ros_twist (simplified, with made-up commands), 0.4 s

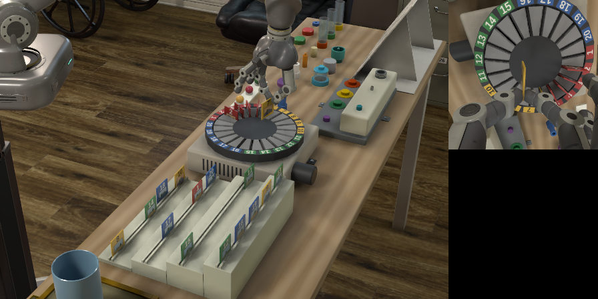R 688 151 200, -6 4 -100, -80 59 7, 0, tips 0 -12 175, 30 94 176, 0 9 177, -30 101 174. Base. Camera 678 -1537 1104, -6 84 -54, 100 7 0

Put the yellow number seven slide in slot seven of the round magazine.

twist: {linear: {x: 0.049, y: 0.165, z: -0.056}, angular: {x: 0.00, y: 0.04, z: -0.12}}
gripper: {position: 0.000}
thumb: {thumb_x: 0.000, thumb_y: 0.000, thumb_z: 0.000}
index: {index_x: 0.000, index_y: 0.000, index_z: 0.000}
middle: {middle_x: 0.000, middle_y: 0.000, middle_z: 0.000}
ring: {ring_x: 0.000, ring_y: -0.006, ring_z: 0.002}
cmd_vel: {linear: {x: 0.000, y: 0.000}, angular: {z: 0.000}}
